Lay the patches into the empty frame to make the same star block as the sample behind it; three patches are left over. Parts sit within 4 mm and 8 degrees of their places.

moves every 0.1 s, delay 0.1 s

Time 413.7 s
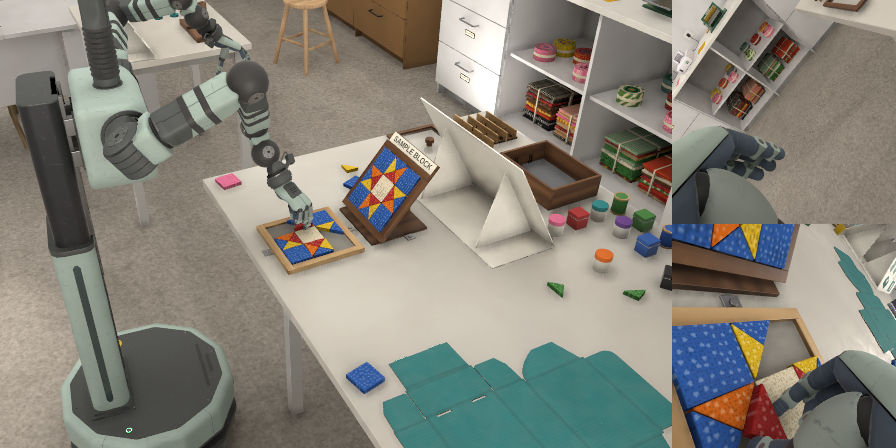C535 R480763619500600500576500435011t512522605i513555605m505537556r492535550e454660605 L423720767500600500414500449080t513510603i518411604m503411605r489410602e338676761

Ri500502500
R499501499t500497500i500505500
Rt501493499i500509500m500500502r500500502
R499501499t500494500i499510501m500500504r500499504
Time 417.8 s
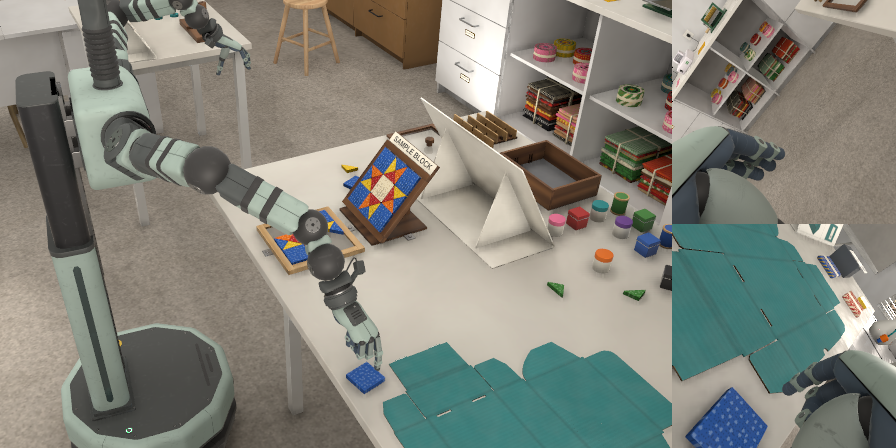C535 R515754496500600500564500423048t512498605i512580605m505536562r492534555e441676540 L423720767500600500414500449080t513510603i518411604m503411605r489410602e338676761

hold
hold
R500508499
R501517498501501501500
R502523497
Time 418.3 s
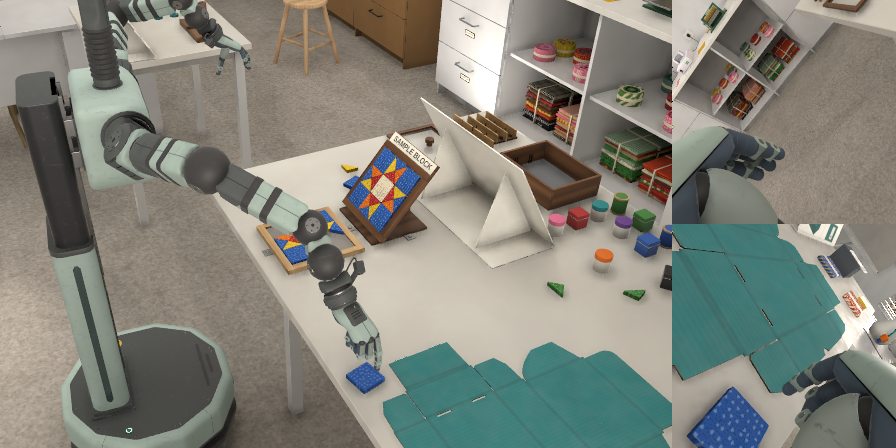C535 R515757496500600500564500423048t512498605i512580605m505536562r492534555e442678541 L423720767500600500414500449080t513510603i518411604m503411605r489410602e338676761

R502524498t500501500i500498500
R501521499t500504500i500495500
R499516500t500508500i500492500
R499508500t500510500i500495500
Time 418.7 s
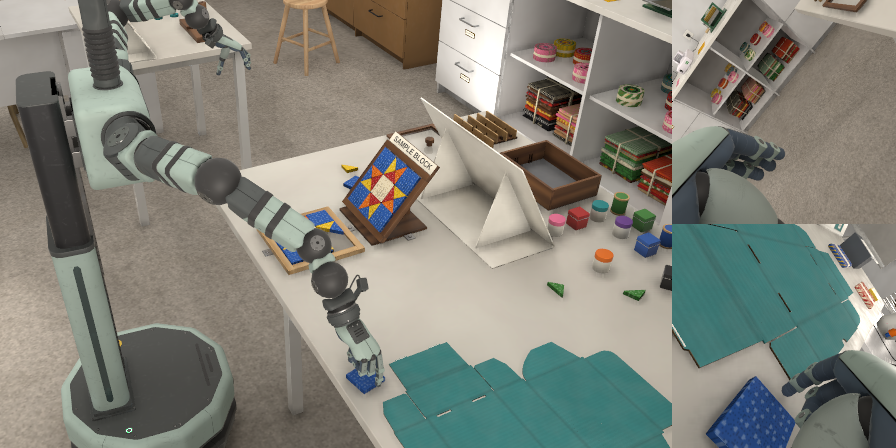C535 R517766495499600501563502422043t512501605i512576605m505536562r492534555e445685542 L423720766500600500414500449080t513510603i518411604m503411605r489410602e338676761

R499503500t500503500i500495500
Rt500503500i500496500
Rt501501500i501496500
Rt501504500i501494500m500500497r500500498
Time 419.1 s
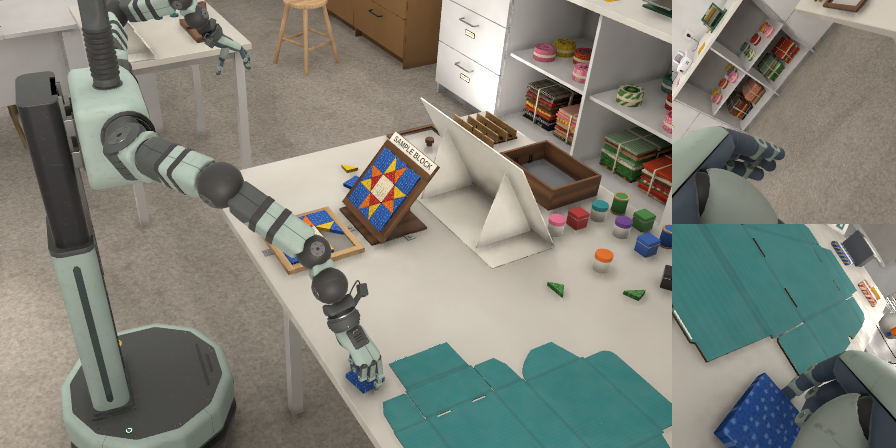C535 R517768495499600501563501422036t512506605i512572605m505536562r492534555e446686543 L423720767500600500414500449080t513510603i518411604m503411605r489410602e338676761

Rt500504500
R498497500t500506500i501494500m500500497r500500498
R498487500m500500497r500500498
R498475502i500494500r500500498
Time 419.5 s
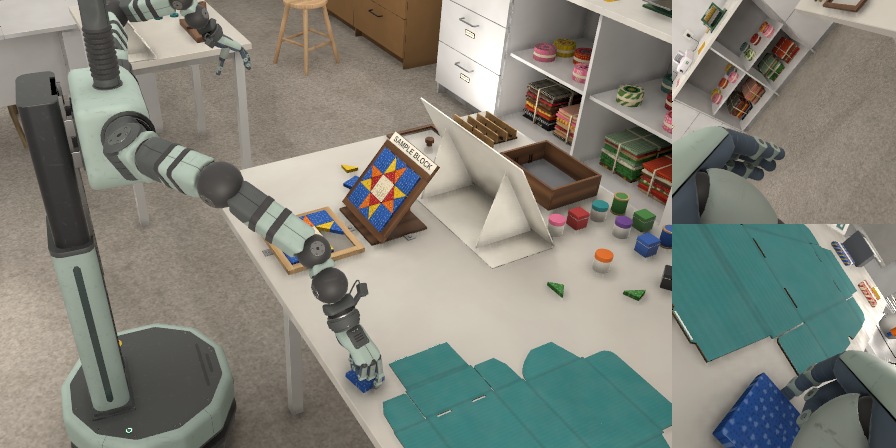C535 R516767495499600501563501422035t513506605i513571605m505537559r492534553e446685542 L423720767500600500414500449080t513510603i518411604m503411605r489410602e338676761

R497469515500501500500m500500498r500500498
R495470529500502500500
R494479543499502500500
R493490552499503500500m500501499r500501499e497480505
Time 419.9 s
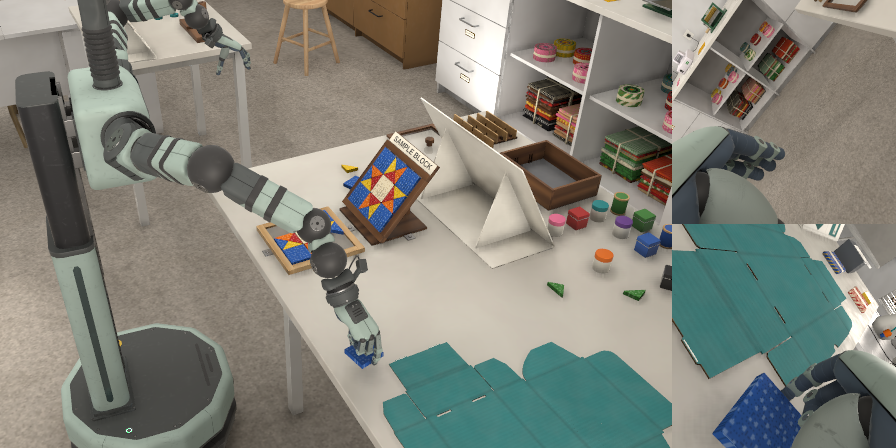C535 R515755506500600501561501421035t513506605i512571605m505537557r492534551e441673542 L423719766500600500414500449080t513510603i518411604m503411605r489410602e338676761

R493497555500503500500
R494499555500503500500
R493499555500504500500
R493499556500504500500
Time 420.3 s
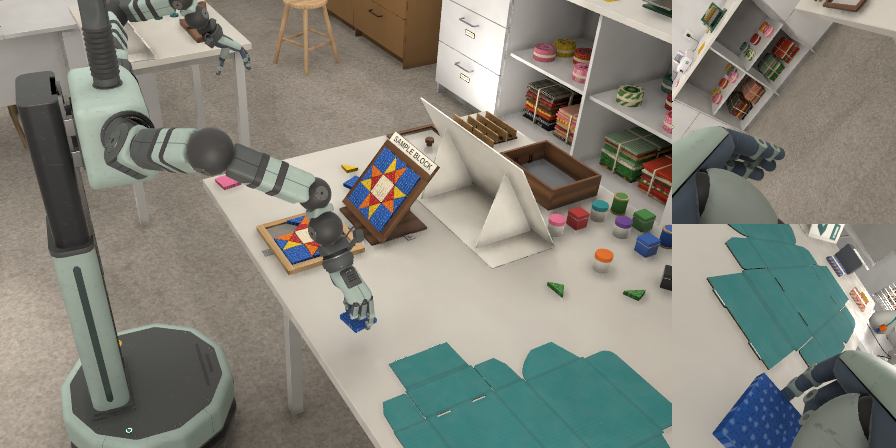C535 R513755529500600500557500418035t513506605i512571605m505538556r492535550e443667547 L423720767500600500414500449080t513510603i518411604m503411605r489410602e338676761

R493499556501503500500
R492500555501503501500
R492500555501504501500
R493500555500504500500
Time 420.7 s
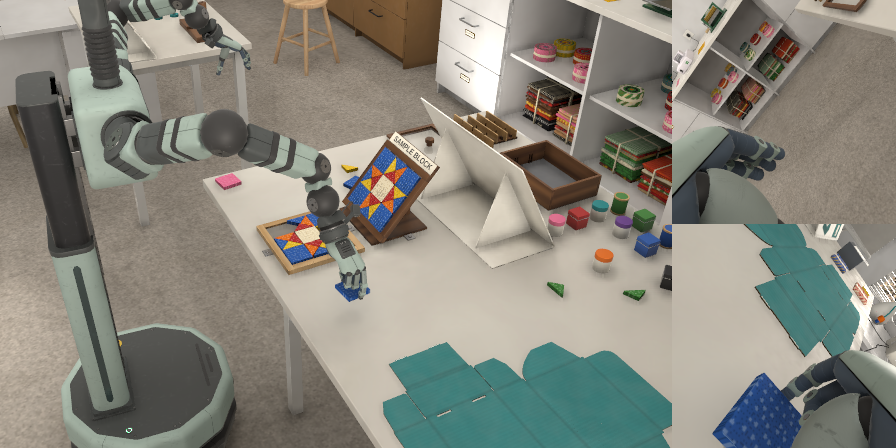C535 R510755553500600501553501415035t513506605i512571605m505538556r492535550e449663559 L423720767500600500414500449080t513510603i518411604m503411605r489410602e338676761

R493500555500504500500
R493500555501504500500
R493500555501504500500
R493500555500503501500e510500547
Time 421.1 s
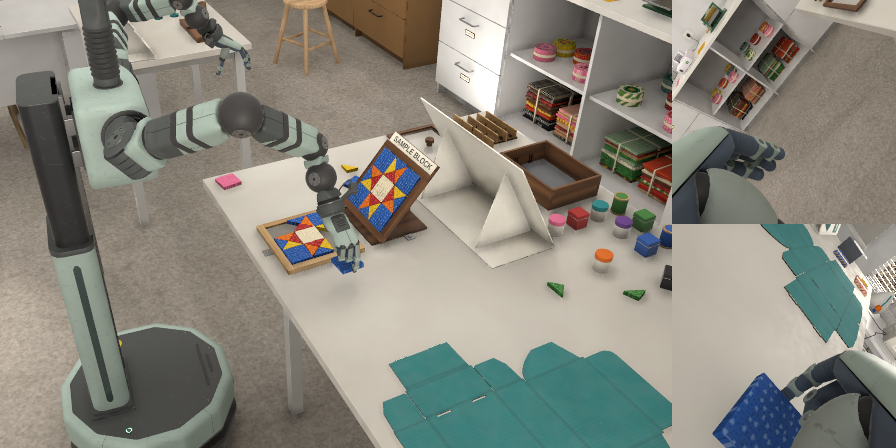C535 R508755576500600501547501412035t513506605i512571605m505538556r492535550e455662575 L423720767500600500414500449080t513510603i518411604m503411605r489410602e338676761

R493500555500503501500e506499551
R493500554500503500500e502498553
R493503548501503500500e501502547
R494507539e501508536
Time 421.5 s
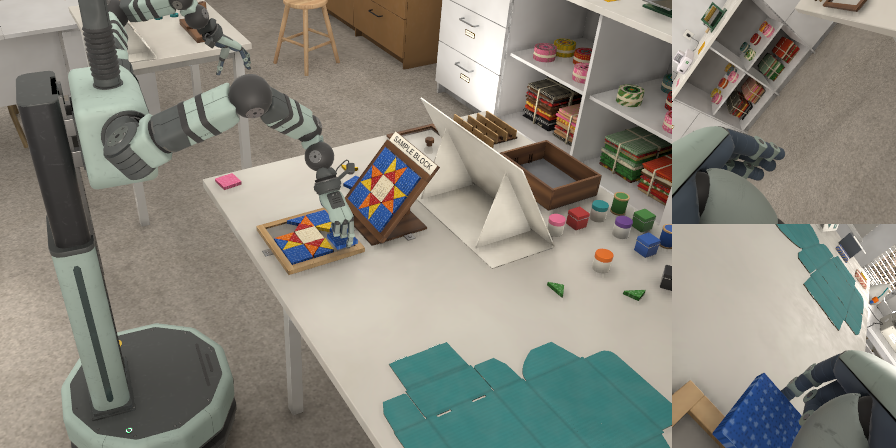C535 R506755597500600500544500410035t513506605i512571605m505538556r492535550e457662591 L423720767500600500414500449080t513510603i518411604m503411605r489410602e338676761

R496514521e504514521
R499517506
R500512499
hold
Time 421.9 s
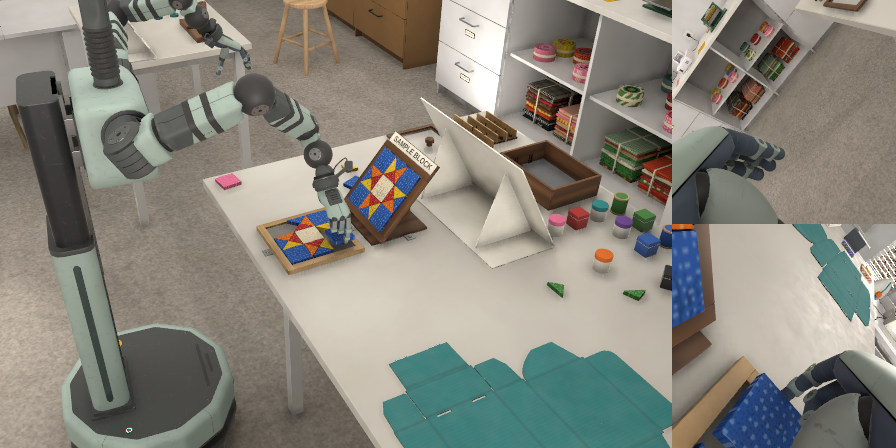C535 R505761605499600501543501410035t513506605i512571605m505538556r492535550e458665601 L423720767500600500414500449080t513510603i518411604m503411605r489410602e338676761

hold
hold
hold
hold
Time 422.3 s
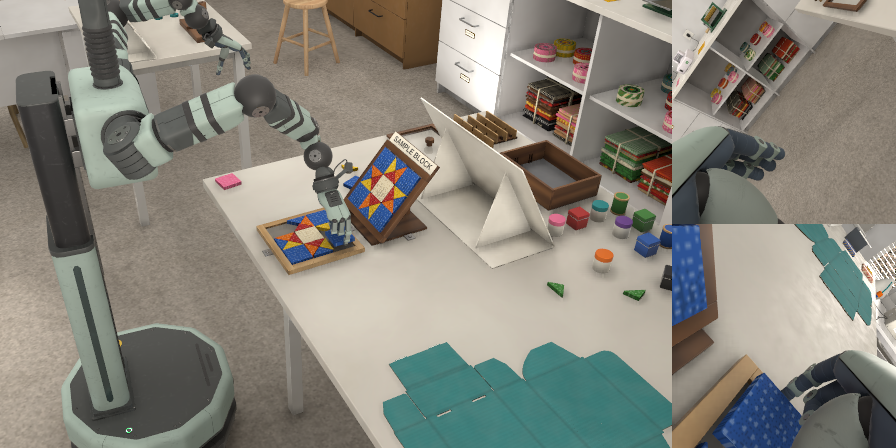C535 R505761605500600501543501410035t513506605i512571605m505538556r492535550e458666602 L423720767500600500414500449080t513510603i518411604m503411605r489410602e338676761

R500500496
hold
hold
R500499499
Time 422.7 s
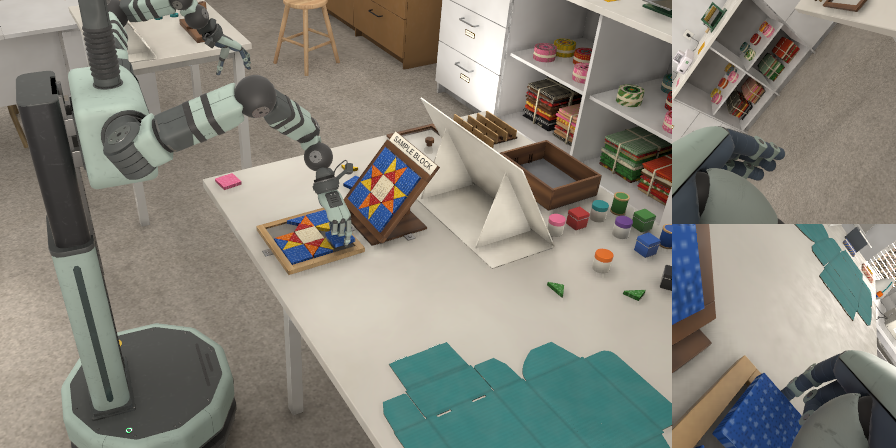C535 R505761604500600501543501410035t513506605i512571605m505538556r492535550e458666601 L423720767500600500414500449080t513510603i518411604m503411605r489410602e338676761

hold
hold
R499501499500501500500
R499503499
R499504499
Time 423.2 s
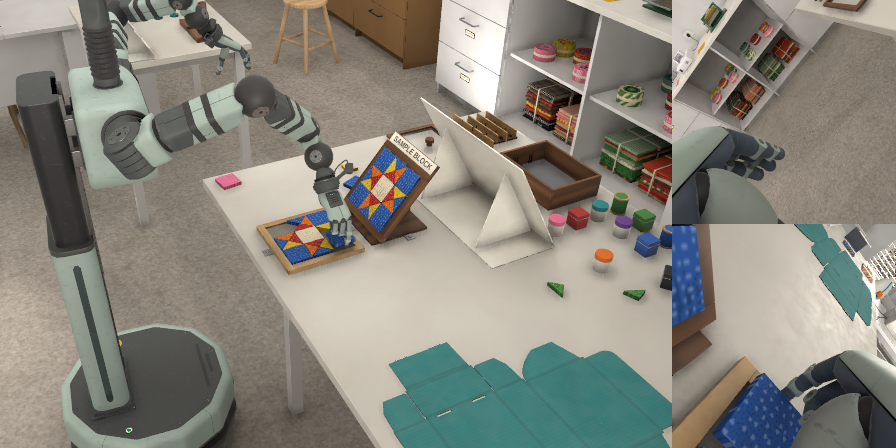C535 R505761604500600501543501410035t513506605i512571605m505538556r492535550e458666601 L423720767500600500414500449080t513510603i518411604m503411605r489410602e338676761

R499503498
R499503498
R499505499
R499505499
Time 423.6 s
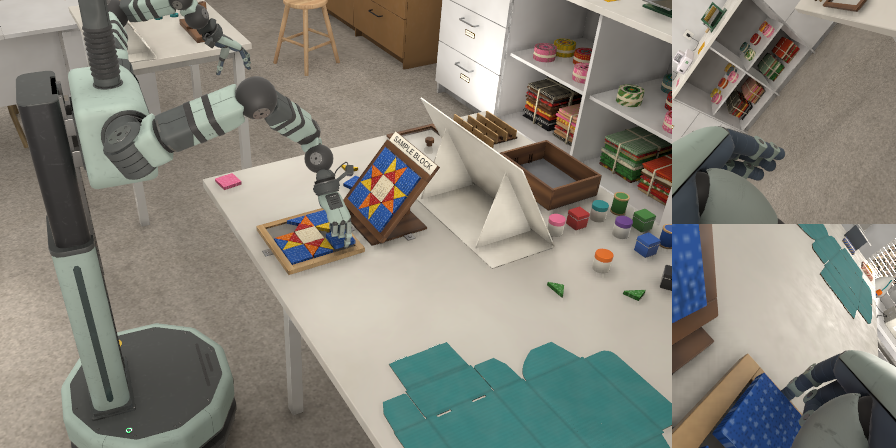C535 R505763604500600501542501409035t513506605i512571605m505538556r492535550e459668602 L423720767500600500414500449080t513510603i518411604m503411605r489410602e338676761

hold
R500501499
hold
hold
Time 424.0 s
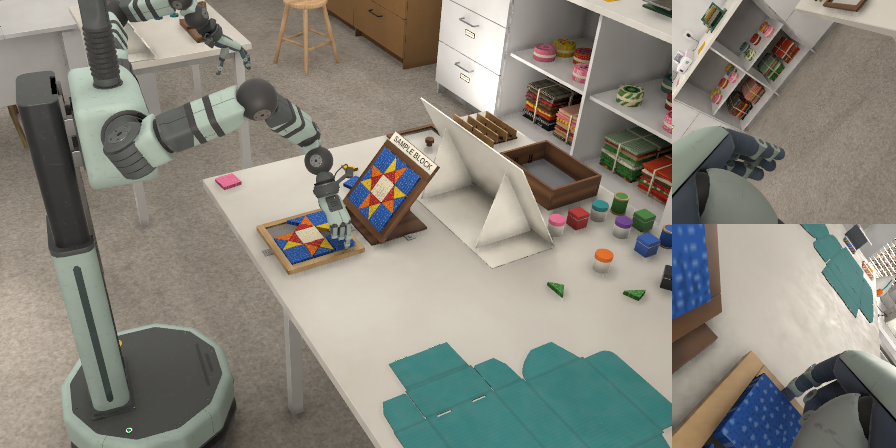C535 R505764604500600501542501409035t513506605i512571605m505538556r492535550e459668602 L423720767500600500414500449080t513510603i518411604m503411605r489410602e338676761

hold
R499500499t500503500i501497500
Rt500501500i500499500
Rt500499500i500501500
R500499498
Rt500499500i500502500
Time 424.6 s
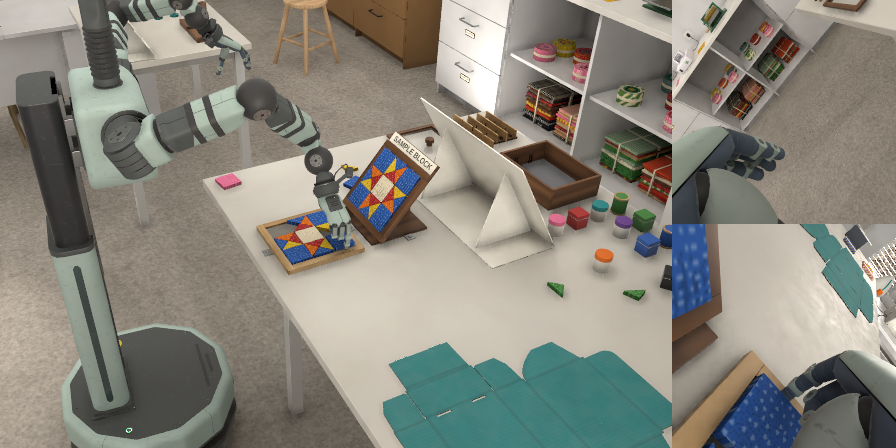C535 R505764604500600501542501409037t513505605i512572605m505538556r492535550e459668602 L423720767500600500414500449080t513510603i518411604m503411605r489410602e338676761

Rt500499500
Rt500496500i500504500
Rt500494500i500507500m500499503r500499503
Rt500496500m500499504r500499504
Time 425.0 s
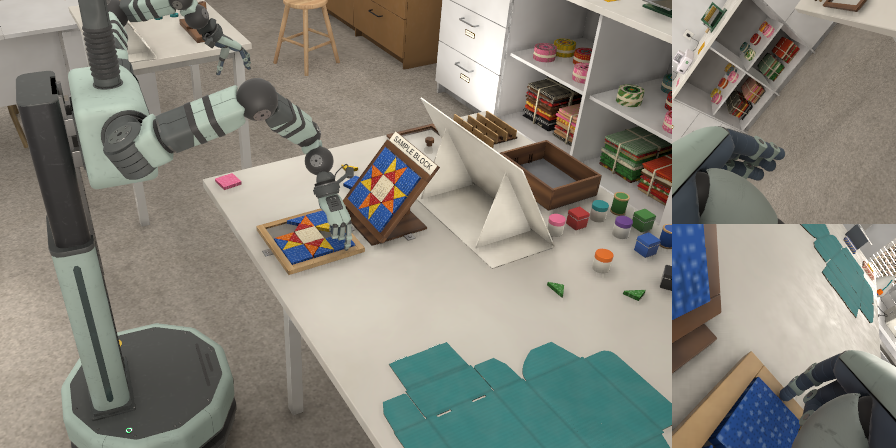C535 R505764604500600501542501409040t513503605i512574605m505538556r492535550e459668602 L423720767500600500414500449080t513510603i518411604m503411605r489410602e338676761

R499500499m500500505r500499504
R499498499r500500503
R499488499500498500500m500500502
R498476501500495500500m500500501
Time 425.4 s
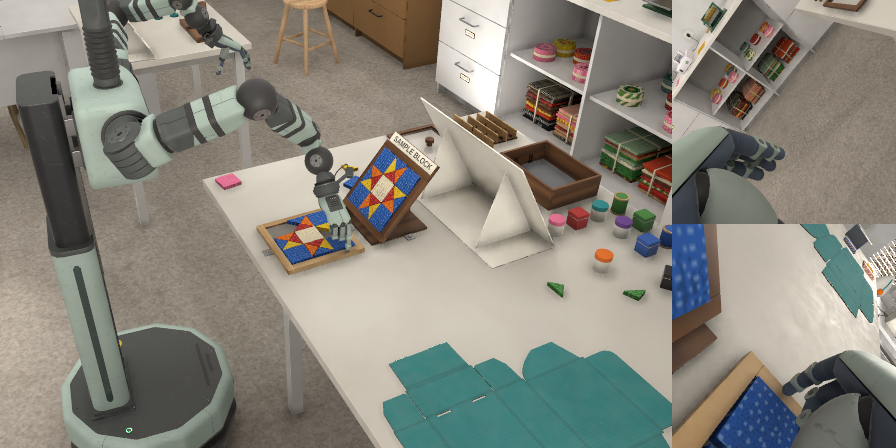C535 R505763604500600501543501409047t513499605i512580605m505537561r492534555e458667601 L423720767500600500414500449080t513510603i518411604m503411605r489410602e338676761

R492471508500485500500
R485471516500473500500t500501500i501498500m500500501
R481476522500466499500t500504500i501494500
R479481524500465499500t500508500i500491500
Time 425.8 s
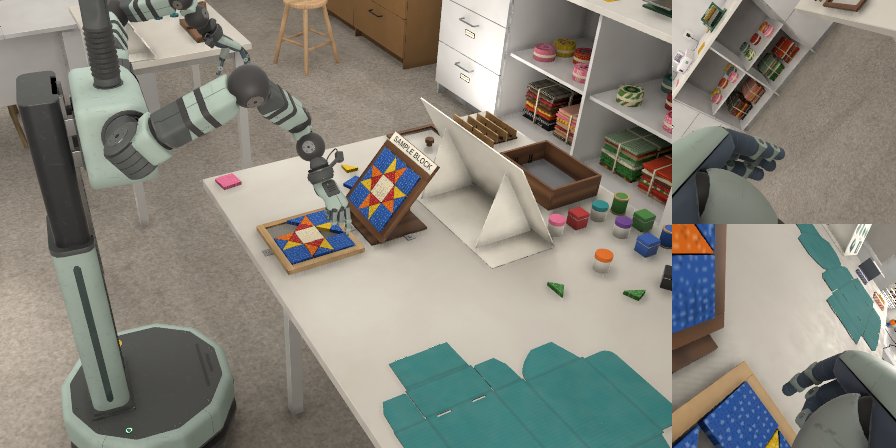C535 R502753608499600501561501421046t513499605i512579605m505537562r492534555e454657598 L423720767500600500414500449080t513510603i518411604m503411605r489410602e338676761

R480484523500467500500t500510500i500490500
R483486520500472500500t500510500i500495500
R489491512500483500500t500508500i500495500
R495497504500494500500t500498500i500498500
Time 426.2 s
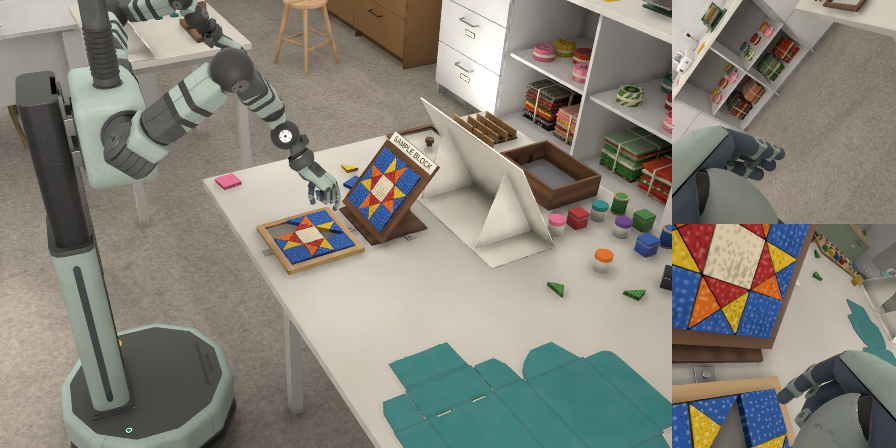C535 R494746618500600500591500458031t513509605i513569605m505537562r492534555e447647593 L423720767500600500414500449080t513510603i518411604m503411605r489410602e338676761

Rt500502500i500492500m500500498r500500499
Rt500500499i500498500m499500500r500500501
Rt500504500i500499500
Rt500504500i500497500m500499500r500500499
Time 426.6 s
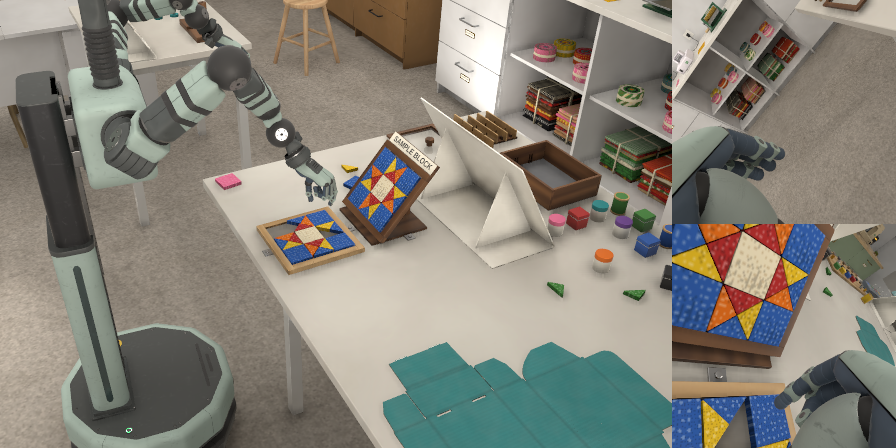C535 R493745620500600500593500463025t513513604i513564605m505537562r492534556e447647593 L423720767500600500414500449080t513510603i518411604m503411605r489410602e338676761

Rt500502500i499500500m501500500r500500499 B501502499
Ri500501500r500499500 B503507496
Rm500500501r500500501 B506515492
B509524488
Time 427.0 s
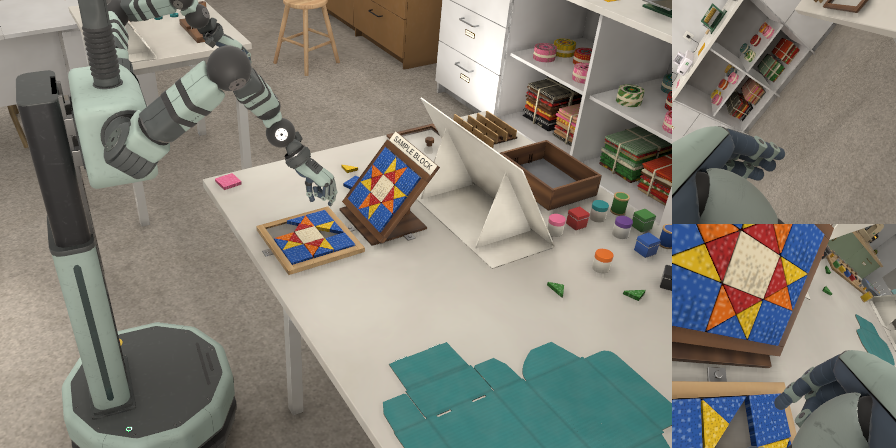C535 R493745620500600501592500461023t513515604i513564605m506536562r492533555e446647595 L424719768500600500413500450080t513510603i518411604m503411605r489410602e339676764

B512532484
B515539481
B518545477
B520551474
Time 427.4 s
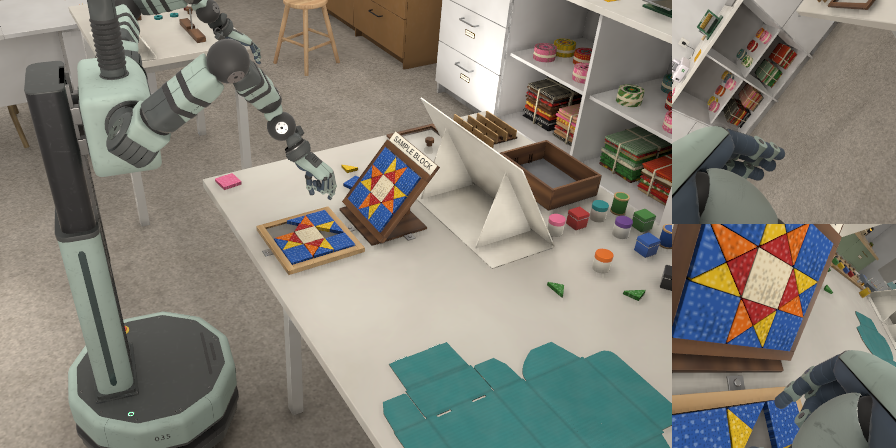C535 R493745629500600500590500457023t513515604i513564605m505536563r492534556e445647603 L431720780500600500411500454080t513510603i518411604m503411605r489410602e344676776

B522555472
B524559470
B526561468
B526563467
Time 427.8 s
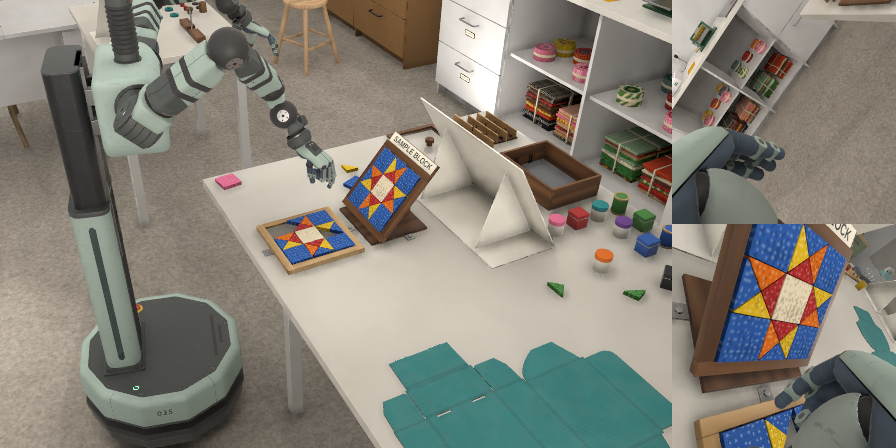C535 R493745643500600500586500450023t513515604i513564605m505536563r492534556e443647621 L444720799500600500408500462080t513510603i518411604m503411605r489410602e357676801

B526564468
B525563468
B525561469
B524558470
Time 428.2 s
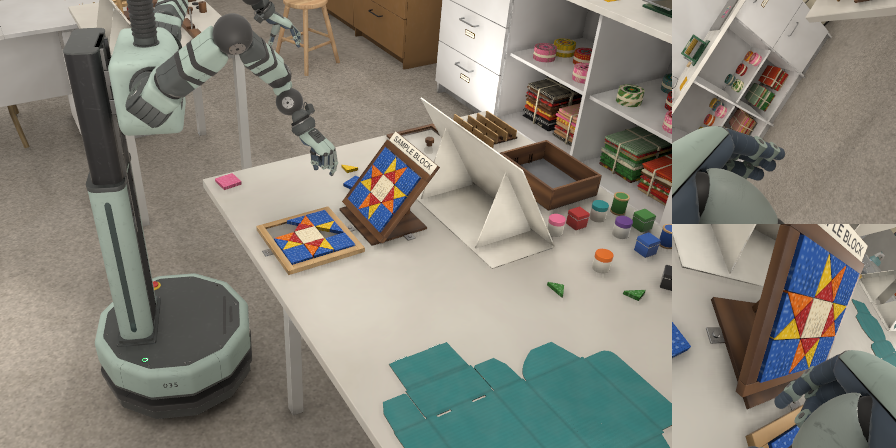C535 R494745661500600500581500441023t513515604i513564605m505536563r492534556e443647646 L463720821500600500404500472080t513510603i518411604m503411605r489410602e379676836

B522555472
B520550474
B518544477
B515537481
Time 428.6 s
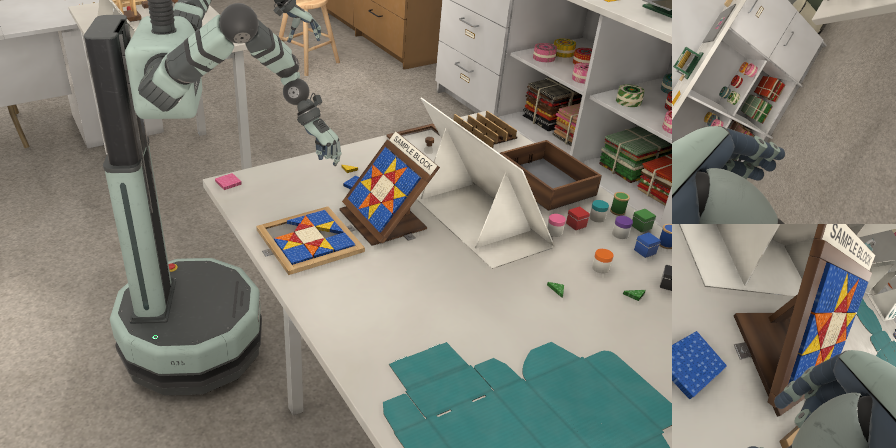C535 R497745673500600500576500435023t513515604i513564605m505536563r492534556e444647662 L478720836500600500402500480080t513510603i518411604m503411605r489410602e395676857

B512531485
B509523489
B505515492
B502506496
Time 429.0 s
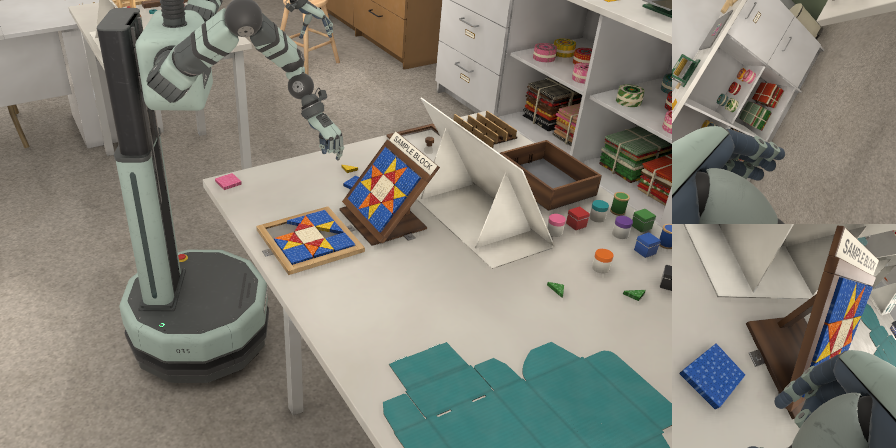C535 R499745679500600500573500432023t513515604i513564605m505536563r492534556e445647669 L485720842500600500401500483080t513510603i518411604m503411605r489410602e402676865

B504502500
B511503504
B520506506
B528509508
